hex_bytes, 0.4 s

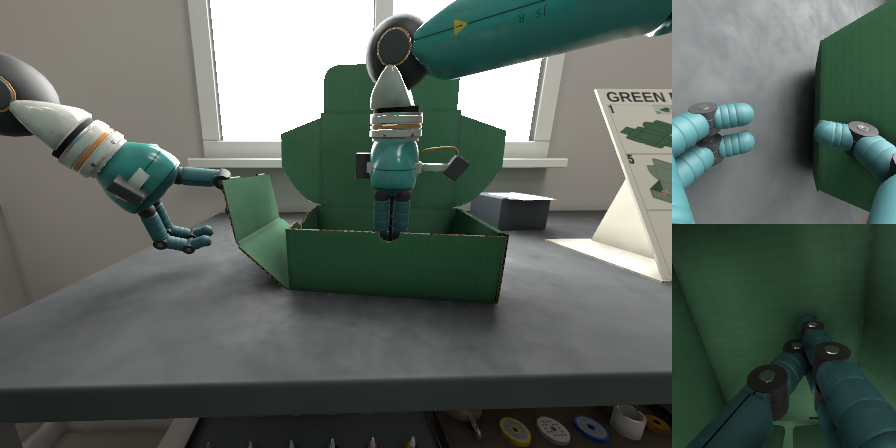R 73 122 344, 2 99 10, -20 10 -97, 0, tips 0 21 143, 12 20 157, -12 18 157. L -162 92 372, 61 64 46, 76 -64 -11, 42, tips 0 30 129, 12 -29 131, -12 -29 130. Base. Camera 153, 0 23 97, 100 0 0

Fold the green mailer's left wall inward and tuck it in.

800800800800800800FFF8008117F98008407FF8007CA7FE790AEB8A6800800800AA4800800800800800800800800800800800800
